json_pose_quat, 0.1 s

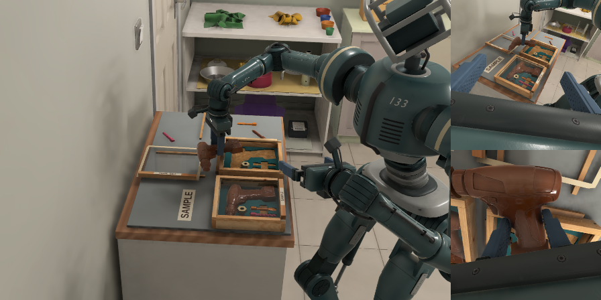R 359 -444 95, 1 0 -100, -14 -99 0, 47. L 433 96 354, -14 -96 -25, -98 17 -10, 110. Base. Camera 1155 933 1032, -44 -74 -51, -87 50 3
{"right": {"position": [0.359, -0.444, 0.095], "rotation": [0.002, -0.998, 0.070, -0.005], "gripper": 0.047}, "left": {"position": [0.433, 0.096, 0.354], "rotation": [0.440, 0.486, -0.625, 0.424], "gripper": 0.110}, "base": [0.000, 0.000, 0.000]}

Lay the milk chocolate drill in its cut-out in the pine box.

{"right": {"position": [0.334, -0.445, 0.094], "rotation": [0.004, -0.996, 0.091, -0.001], "gripper": 0.042}, "left": {"position": [0.433, 0.097, 0.354]}}
